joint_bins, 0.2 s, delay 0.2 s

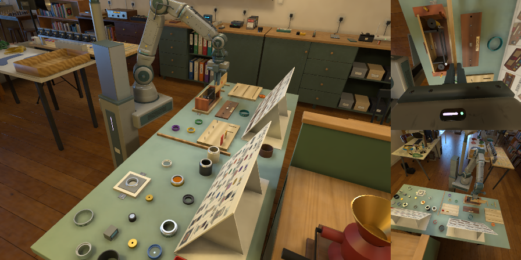R joints 42 14 -27 111 8 57 -84, 244 -393 168, 1 0 -100, 20 -98 1, 5. Torso joints 489. Base. Camera -871 -1046 680, 68 49 -54, 59 -81 2

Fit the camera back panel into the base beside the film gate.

130 129 127 135 130 120 123 0 128 128 128 128
